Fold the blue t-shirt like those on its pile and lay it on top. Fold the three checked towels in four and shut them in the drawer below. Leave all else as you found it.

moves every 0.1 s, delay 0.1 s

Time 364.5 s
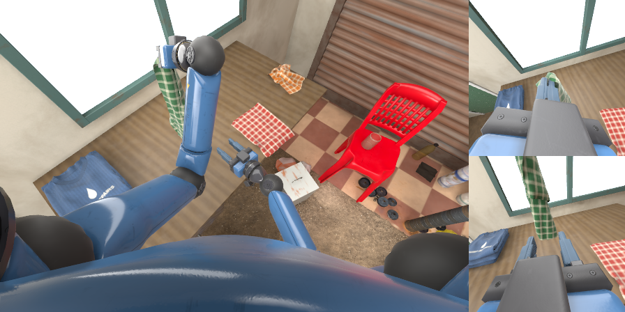C562 R492665350434514573574500567047e560652232 L451597382437547562578539549002e469633301

hold
hold
hold
hold
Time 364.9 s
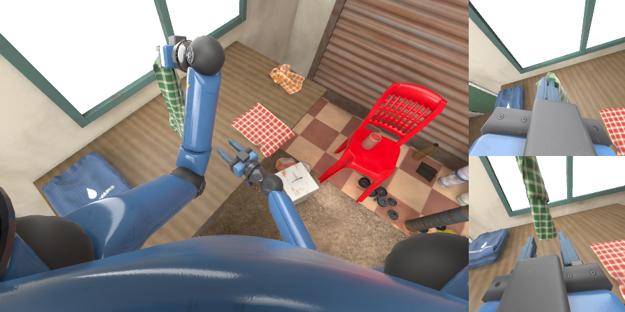C562 R492665350434514573574500567047e560652232 L451597382437547562578539549002e469633301

hold
hold
hold
hold
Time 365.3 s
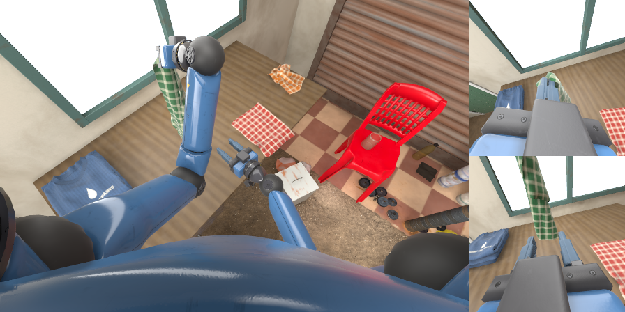C562 R492665350434514573574500567047e560652232 L451597382437547562578539549002e469633301

hold
hold
hold
hold
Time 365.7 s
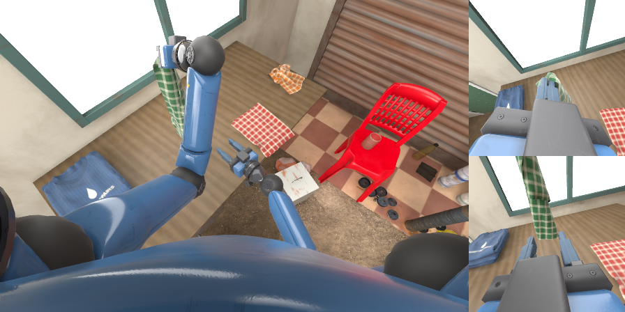C562 R492665350434514573574500567047e560652232 L451597382437547562578539549002e469633301

hold
hold
hold
hold
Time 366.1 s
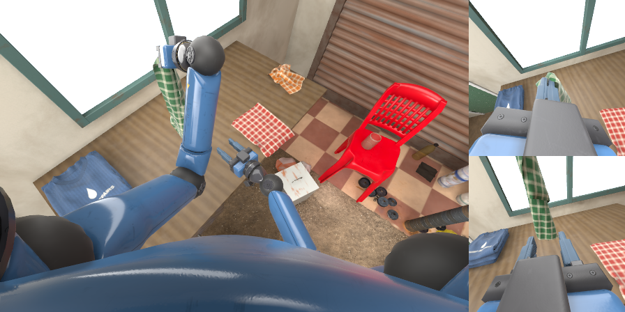C562 R492665350434514573574500567047e560652232 L451597382437547562578539549002e469633301

hold
hold
hold
hold
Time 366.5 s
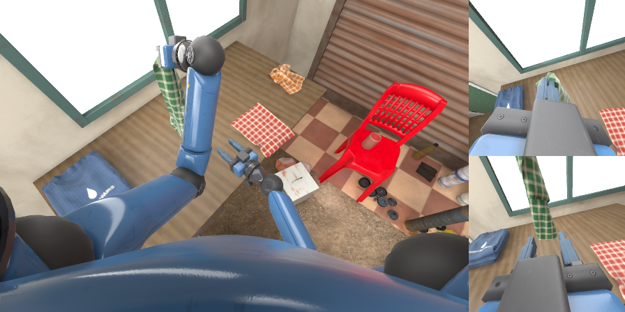C562 R492665350434514573574500567047e560652232 L451597382437547562578539549002e469633301

hold
hold
hold
hold
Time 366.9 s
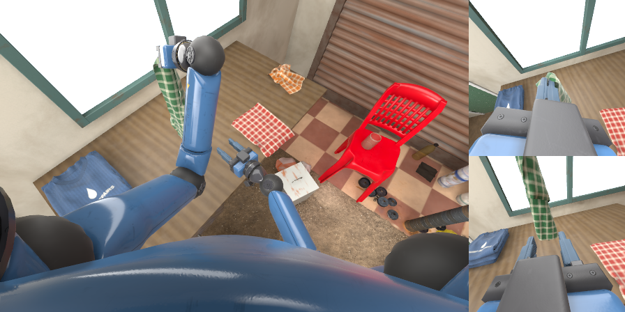C562 R492665350434514573574500567047e560652232 L451597382437547562578539549002e469633301

hold
L500500499502499497500
L501500498503499494500
L502500498504499493500
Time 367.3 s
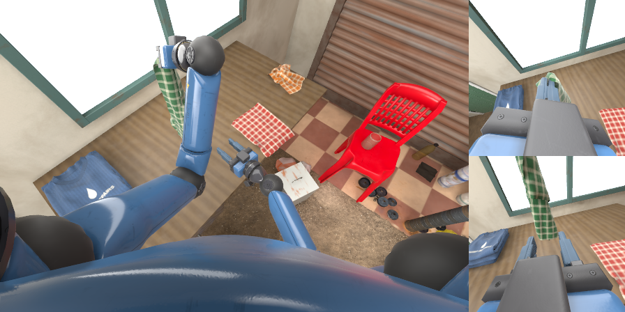C562 R492665350434514573574500567047e560652232 L451597382438548563579535550002e469633301

L502500499505500492500
L502500499506500491500
L502500498506499490500
L502500498506499490500
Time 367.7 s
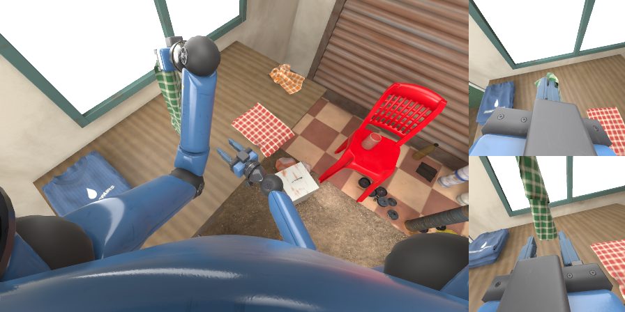C562 R492665350434514573574500567047e560652232 L452598382444550566582521553002e468634301

L502500498507499489500
L503500498507500489500
L503500498507500488500
L503500497508499487500
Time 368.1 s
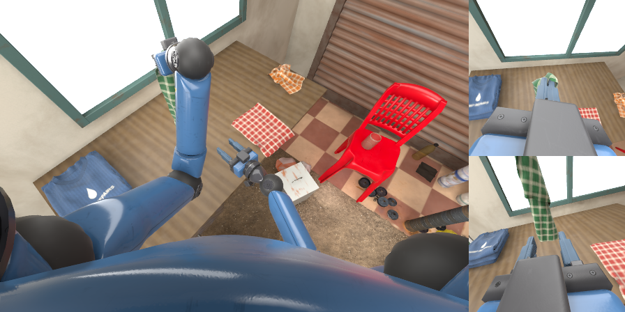C562 R492665350434514573574500567047e560652232 L453598381452552571584502555002e466635300

L504499497508499487500
L504499497508499487500
L504499497508499486500
L504499497509499486500
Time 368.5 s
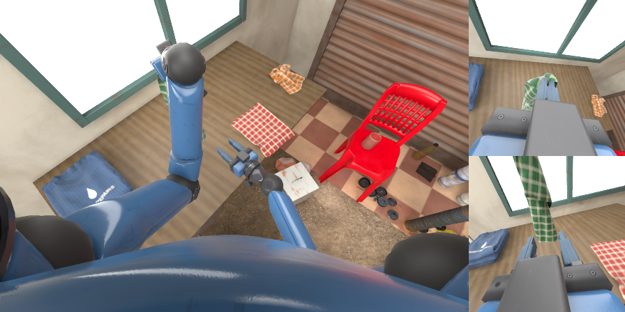C562 R492665350434514573574500567047e560652232 L454598380462552576581479555002e464637298

L504499498509499486500
L504499497509500486500
L504499497509500485500
L504500497506499484500
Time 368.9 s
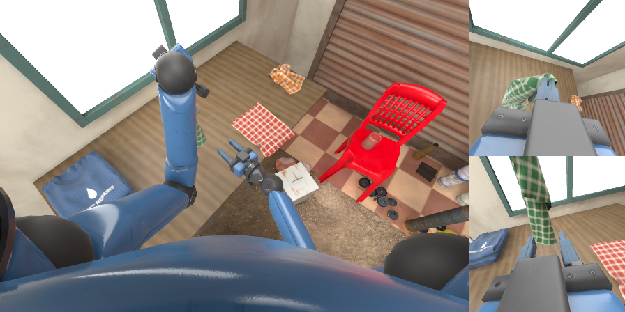C562 R492665350434514573574500567047e560652232 L456597378472549583573454551002e461640294

L505500496502499483500
L505500496501499482500
L505500496501499482500
L505501496501500483500
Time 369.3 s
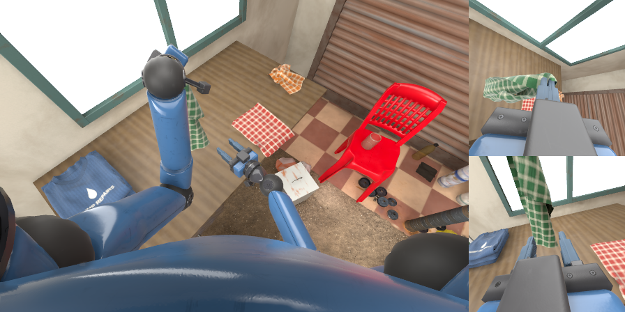C562 R492665350434514573574500567047e560652232 L458597377484551585557435550002e459640294

L505500496501500483500
L505500495500500484500
L504500496500499484500
L504499496501499485500
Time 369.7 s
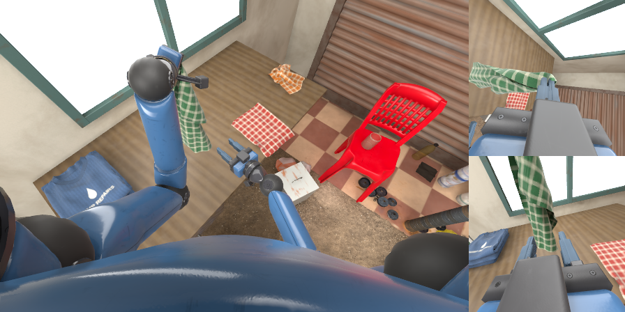C562 R492665350434514573574500567047e560652232 L461598375497553585539423550002e456640295

L505499496501500485500
L505499497501500486500
L504499497501499487500
L504500496500499487500
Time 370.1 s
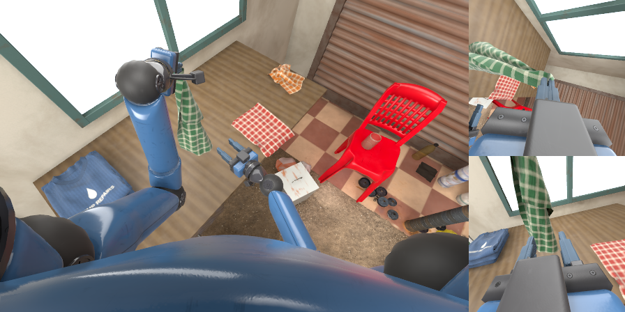C562 R492665350434514573574500567047e560652232 L462597374507551585520415549002e454641293

L504500496500500488500
L503499497501500489500
L503499498501500490500
L503499498501500491500
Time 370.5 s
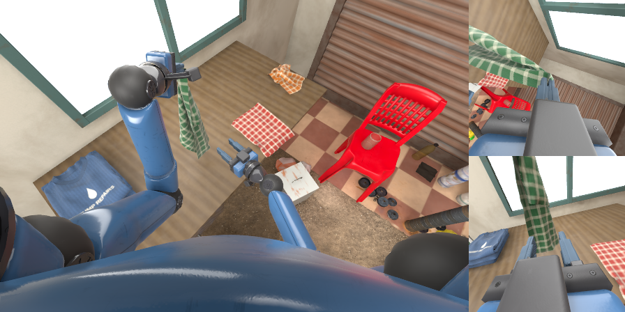C562 R492665350434514573574500567047e560652232 L464597372516549586504413549002e452642291

L503499498500500492500
hold
hold
hold
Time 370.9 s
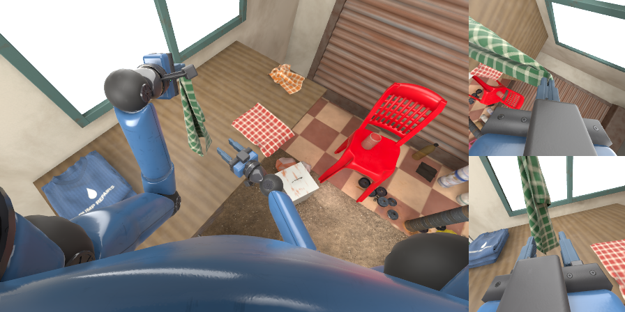C562 R492665350434514573574500567047e560652232 L465597372520547586497413549002e451643290

hold
hold
hold
hold
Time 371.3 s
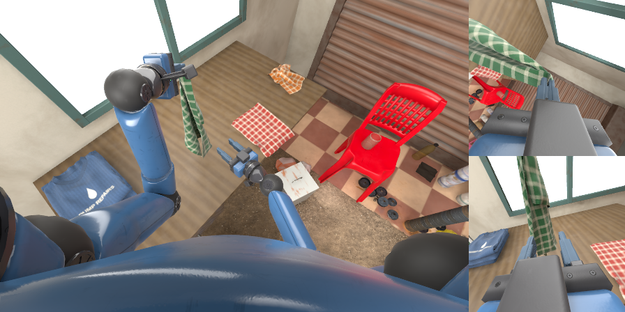C562 R492665350434514573574500567047e560652232 L465597372520547586497413549002e451643290

hold
hold
hold
hold
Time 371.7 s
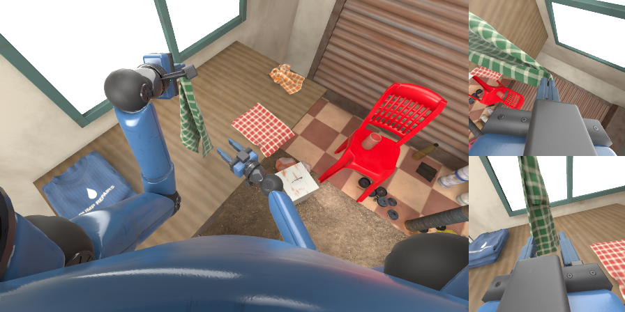C562 R492665350434514573574500567047e560652232 L465597372520547586497413549002e451643290

hold
hold
hold
hold
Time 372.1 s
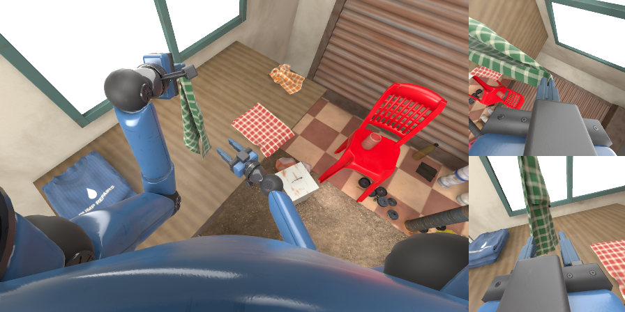C562 R492665350434514573574500567047e560652232 L465597372520547586497413549002e451643290

hold
hold
hold
hold
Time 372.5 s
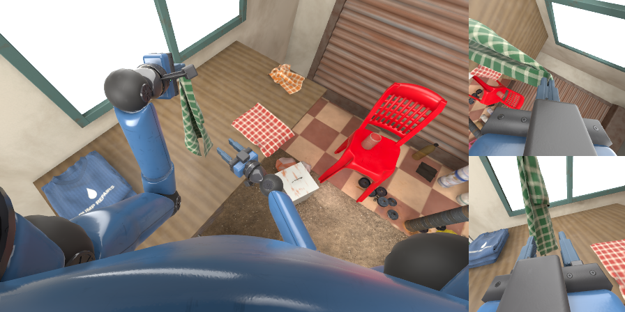C562 R492665350434514573574500567047e560652232 L465597372520547586497413549002e451643290

hold
hold
hold
hold
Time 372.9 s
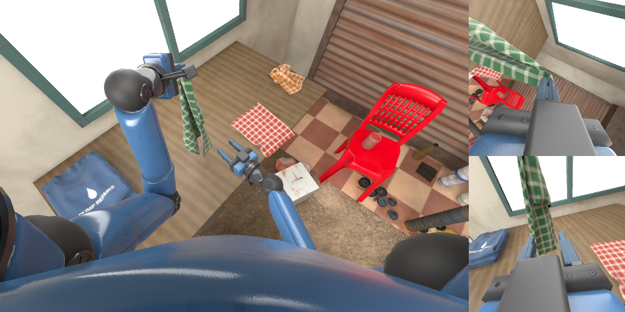C562 R492665350434514573574500567047e560652232 L465597372520547586497413549002e451643290

hold
hold
hold
hold
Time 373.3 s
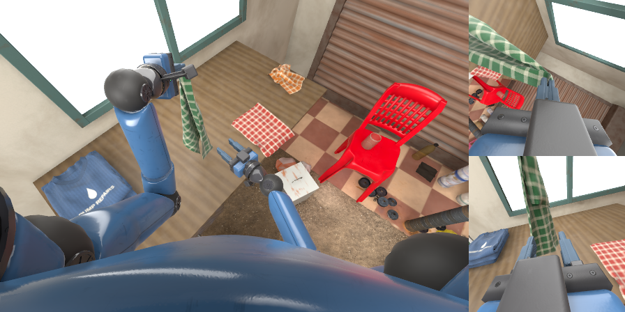C562 R492665350434514573574500567047e560652232 L465597372520547586497413549002e451643290

hold
hold
hold
hold
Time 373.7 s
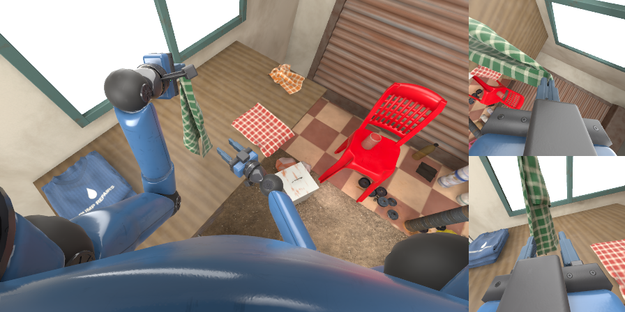C562 R492665350434514573574500567047e560652232 L465597372520547586497413549002e451643290

hold
hold
hold
hold
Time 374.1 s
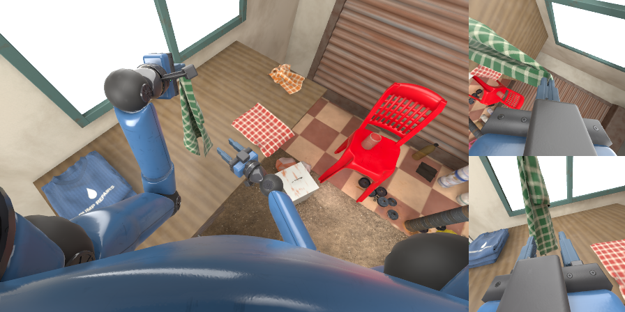C562 R492665350434514573574500567047e560652232 L465597372520547586497413549002e451643290

hold
hold
hold
hold
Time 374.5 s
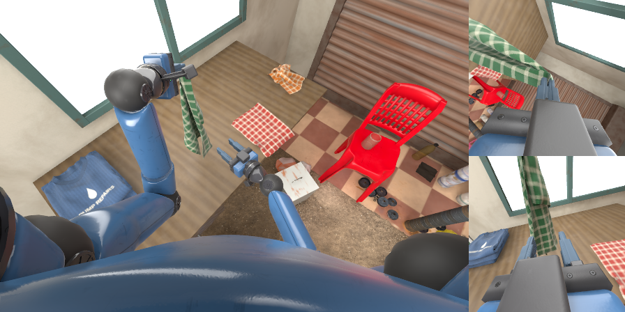C562 R492665350434514573574500567047e560652232 L465597372520547586497413549002e451643290

hold
hold
hold
hold
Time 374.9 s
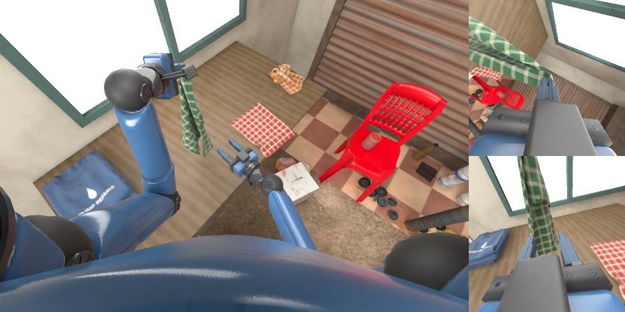C562 R492665350434514573574500567047e560652232 L465597372520547586497413549002e451643290

hold
hold
R501502500500502500500 L502499500501498500500
R501505500500504500500 L504499501501496500500
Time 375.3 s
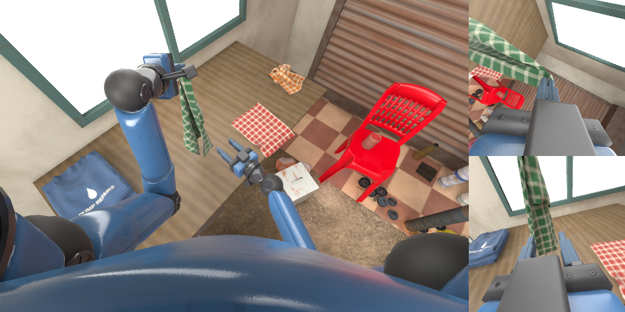C562 R492665350434514574574500567047e560652232 L465597372520547586497413549002e451643290

R502508499499504500500 L506499501500495500500
R503509499499505500500 L508498502500495500500
R503510499499506500500 L508498503500494500500
R503511499499507500500 L508499503501493500500
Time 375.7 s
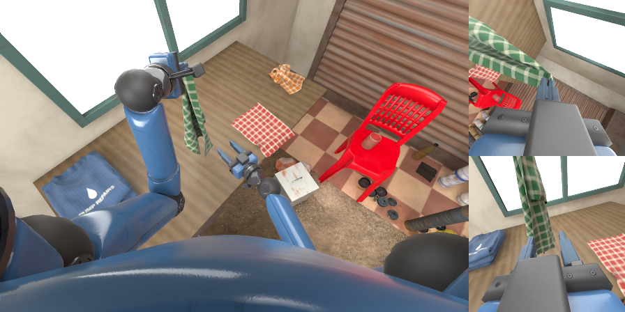C562 R493668350440515578579500561047e561652231 L468597373513547587493413548002e456642291

R504512499499507499500 L509499502501493499500
R504510499500507499497 L509498502501493500500
R503508499500505500497 L510498503500492500500
R501505499500503500500 L510498503500492500500
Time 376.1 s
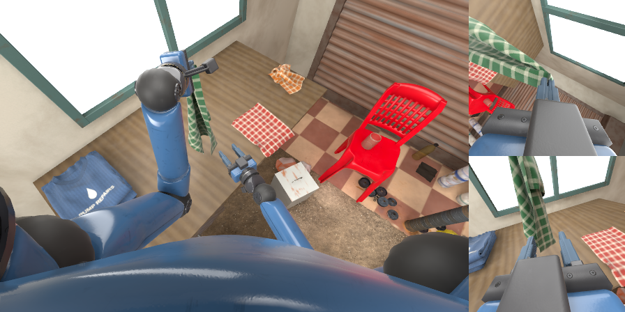C562 R494673349448516584585500553047e563652231 L472596374504546589488412546002e461642290

R501502500500502500497
L502499500
hold
hold
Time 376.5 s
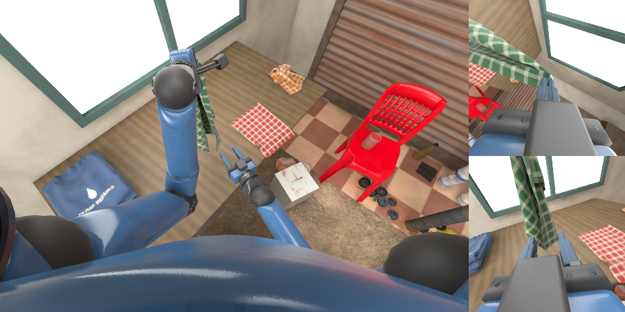C562 R495674349450516585586500551044e563652231 L474596374499546589486412545002e463641291

hold
hold
hold
hold
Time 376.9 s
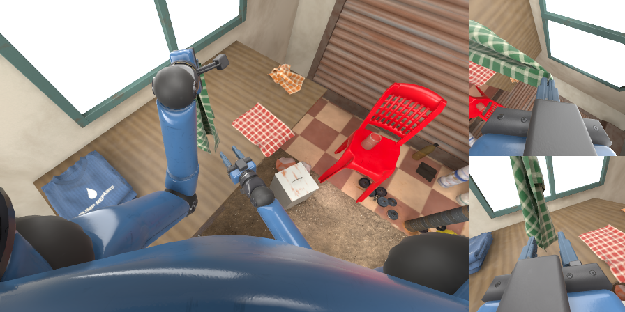C562 R495674349450516585586500551044e563652231 L474596374499546589486412545002e463641291

hold
hold
hold
hold
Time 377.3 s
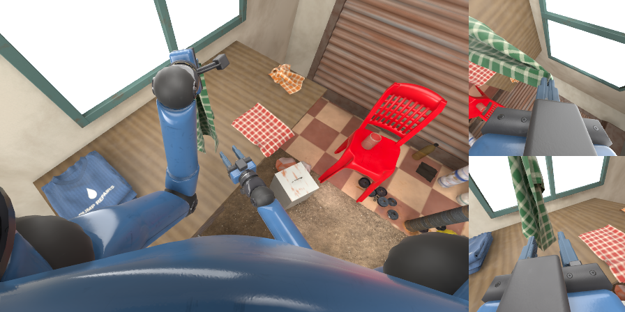C562 R495674349450516585586500551044e563652231 L474596374499546589486412545002e463641291

hold
hold
hold
hold
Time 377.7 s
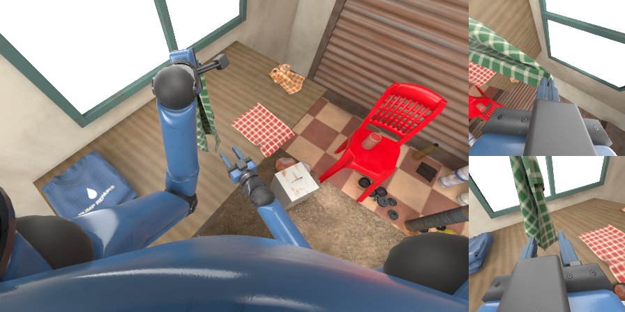C562 R495674349450516585586500551044e563652231 L474596374499546589486412545002e463641291

hold
hold
hold
hold
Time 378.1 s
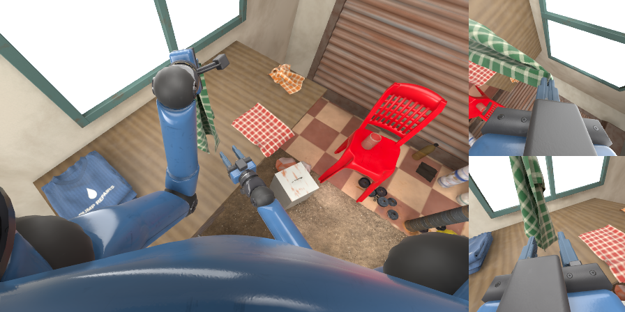C562 R495674349450516585586500551044e563652231 L474596374499546589486412545002e463641291

hold
hold
hold
hold
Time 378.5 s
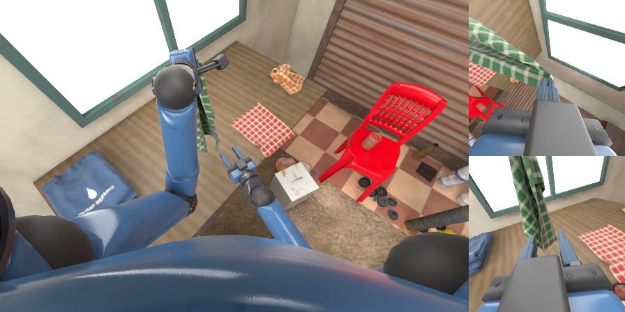C562 R495674349450516585586500551044e563652231 L474596374499546589486412545002e463641291

hold
hold
hold
hold
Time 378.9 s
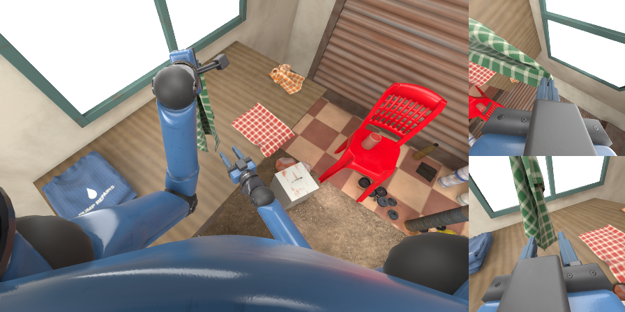C562 R495674349450516585586500551044e563652231 L474596374499546589486412545002e463641291

R501500500500500500497
R501502500499502500497 L502499500500498500500
R502505500498503499500 L504499501501497500500
R503507500497504499500 L506499502501496500500
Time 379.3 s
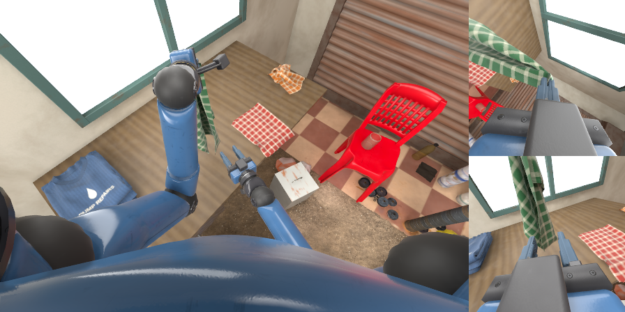C562 R495675349451517585587501550041e563652231 L475596375497546589485412545002e464641291

R504508500497505499500 L506499502500495500500
R504509500497506499500 L507499502500494500500
R505509500497506499500 L508499502501494500500
R505509500497506499500 L508498502501494500500
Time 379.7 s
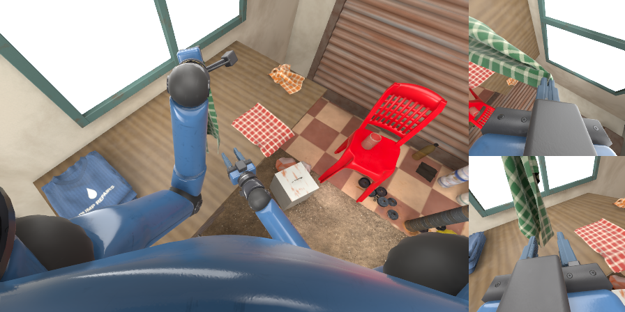C562 R497679349458522588590501543041e564652231 L477596376490545589481412543002e468640291

R505510500497507499500 L509498502500494500500
R505510500496507498500 L509499503500493500500
R506511500496507498500 L509499503501493500500
R506512499496507499500 L509498502501493500500
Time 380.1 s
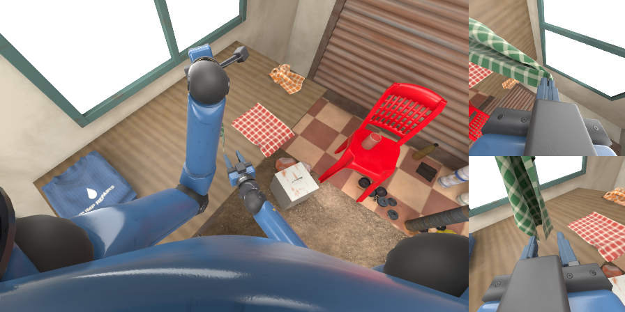C562 R499683350467527591594501534041e564652233 L481595377481545587477412541002e473638292

R506511499496507499500 L509498502501493500500
R505510499496506498500 L508499502501494500500
R504509500497506498500 L508498502500494500500
R504509500497505499500 L507498502500495500500
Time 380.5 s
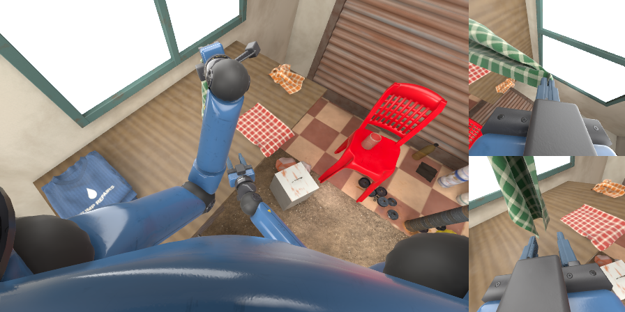C562 R502688349477533592597501524041e563652234 L485595378473544586474411537002e478636293

R504508499497505499500 L507499502501495500500
R503506499498504499500 L506499501501496500500
R502505500498503499500 L504499500500497500500
L502500500500498500500
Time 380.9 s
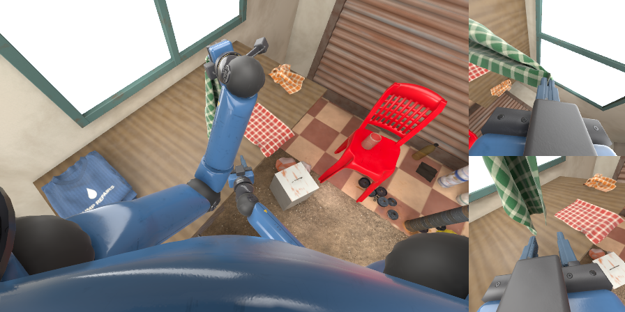C562 R503691349484537592599500517041e562652236 L488594378467543584471411535002e481634293

R501501499499501500500
L500499500
hold
hold
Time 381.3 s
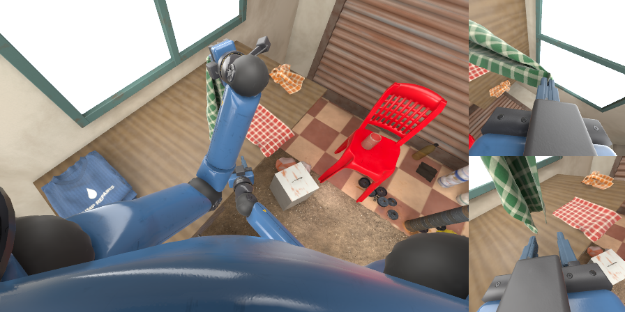C562 R504692349485538591599500516041e562652236 L488594379466543583471411534002e481634293

hold
hold
hold
hold
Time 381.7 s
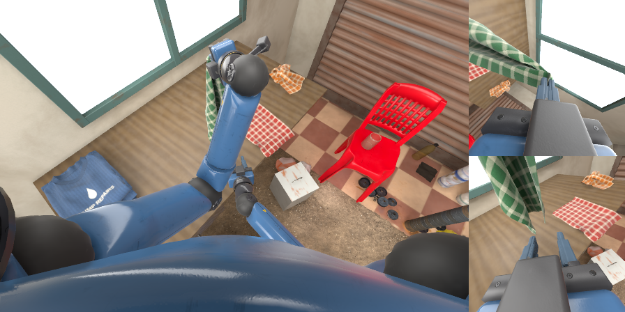C562 R503692349485538591599500516041e562652236 L488594379466543583471411534002e481634293

hold
hold
hold
hold
hold
